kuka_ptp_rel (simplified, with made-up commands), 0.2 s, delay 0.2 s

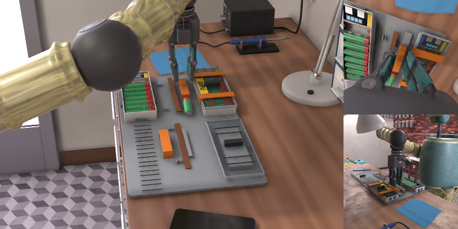R joints 111 0 80 78 -67 -85 -18, 713 272 63, 1 0 -100, 100 6 1, 26. Torso joints 493. Camera 618 -1033 713, 4 86 -51, 100 -6 -2

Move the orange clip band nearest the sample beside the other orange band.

PTP_REL {A1 -0.30, A2 0.01, A3 -0.63, A4 0.56, A5 -0.24, A6 0.87, A7 0.31}
